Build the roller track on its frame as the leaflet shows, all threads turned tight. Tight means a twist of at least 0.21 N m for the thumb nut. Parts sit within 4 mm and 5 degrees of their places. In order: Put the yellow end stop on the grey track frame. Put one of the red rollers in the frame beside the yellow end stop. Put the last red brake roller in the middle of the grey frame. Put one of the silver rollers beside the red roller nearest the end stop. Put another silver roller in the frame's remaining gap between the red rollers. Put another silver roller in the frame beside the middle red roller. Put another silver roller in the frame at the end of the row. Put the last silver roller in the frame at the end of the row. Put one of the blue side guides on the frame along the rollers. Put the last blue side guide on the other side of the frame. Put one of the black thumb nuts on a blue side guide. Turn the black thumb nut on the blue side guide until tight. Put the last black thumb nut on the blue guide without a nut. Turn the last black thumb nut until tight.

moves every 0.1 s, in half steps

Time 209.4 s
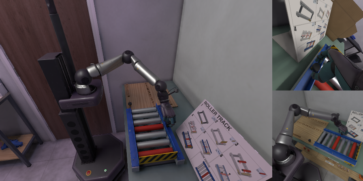C533 R543657400500600501539501408038t515520625i523573625m506574625r490540562l478540556e476574487

R495498497498412499500r500500502l501500504
R497498497498418499500i501500500r500500502l500500502
R498496499498422499500r500500502e461364291
R500494500500424500500l500500501
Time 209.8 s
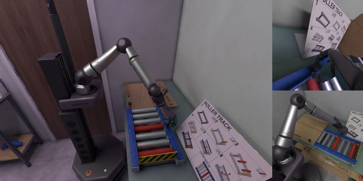C533 R542658400500600501578501437037t515521625i524573625m506573625r490540565l478539559e472548461

R501492502499424498500
R502492501499420498500
R502492501499408498500e442492313
R504494501501396498500t500506500i500496500m500495500e456518348
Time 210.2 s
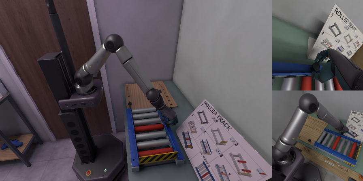C533 R542658400499600500596501470037t515521625i524573625m506573625r490540566l478539560e462539426

R502498501501382498500
R500500500501380498500t500505500i500496500m500495500
R498500499502412499500t499501499i500496500m500495499
R497502497502458499500t498501499i500496500m500495500
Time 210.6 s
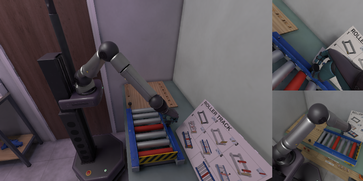C533 R543657400500600499593500538029t517523625i524568625m506566625r490540566l478539560e459544410

R496504499502512501500i500496500m500495500
R494504502502554501500i500498500m500495500
R494502502500582500500t500510498i499497499m500497498l501500499
R494502502500594500500t503527492i498489496m500490494r500500498l501500497
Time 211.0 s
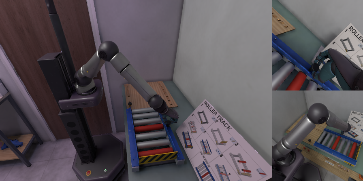C533 R543657400500600500598500520026t514523624i524565625m506563626r490540566l479539560e459543412

R494502502500600500500t506541483i497482493m499482490r500500497
R494502502500600500500t509543481i497480493m499479490r500500497l501500497
R494502502498594501500t513542481i497480492m498478489r500500497e560506695
R494500500498586501500t517541482m497477489r500500497l500500498e567536726
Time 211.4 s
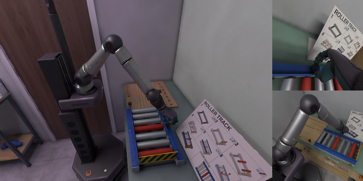C533 R543657400500600501594500466020t505528623i525562624m505564625r490540562l479539556e464539431

R498498501500472500500t519540481r500500497l500500498e482500445
Rt520538482i493478492m506483492r500500497l500500498
Ri493477491r500501497l500501498
Rt511537483i494478492l500501498
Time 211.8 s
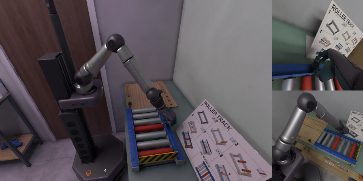C533 R542658399499600501595502468019t514530623i525568626m506560624r490540559l479540553e464539430

Rt504537482i495474490r500501498l500501498
R509494516499500496500
R512494521499516496500
R513492523499526496500t502537482m498485491r500501499l500501499
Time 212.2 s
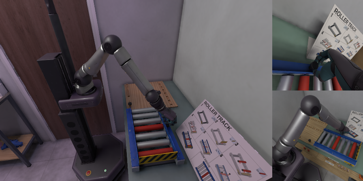C533 R542658398500600500596500472018t514530623i524567626m507558625r490541557l478541552e462539426

R513492523499532496500
R512494519499536498500t508538482i497476491r499502499
R509494516499536498500
R508492514499530498500t514538482i497478491m503485491
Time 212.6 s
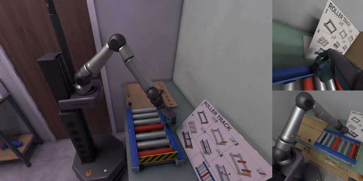C533 R542658399500600499588499453017t506530622i524565626m502558624r490543556l478542551e467541443

hold
hold
Rt513537482
hold
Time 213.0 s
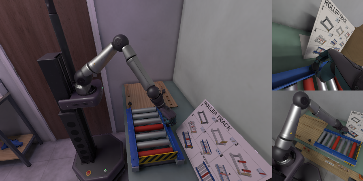C533 R542658399500600499584499446017t506530622i523565625m505559624r490543556l478542551e470543451

hold
R509484518t507520494i499489497m500491496
R509476518501498498500t501500500i500500501m500499500
R509466516t500498500i500502500m500502500
